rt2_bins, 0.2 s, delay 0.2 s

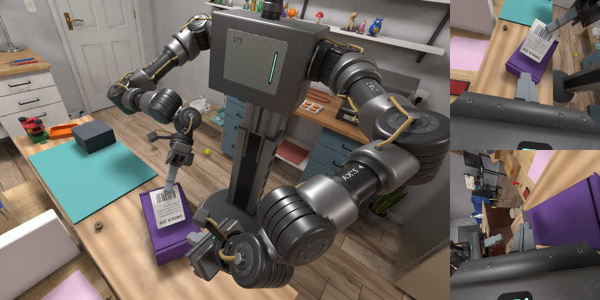R 549 2 1040, 78 32 -54, -30 -57 -77, 0. L 623 153 1046, -13 -72 -68, -99 17 0, 0. Base. Camera 816 311 1510, -68 -37 -63, -54 83 9

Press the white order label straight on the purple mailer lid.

0 125 127 116 126 128 128 255 122 116 121 128 128 128 255 128 128 128
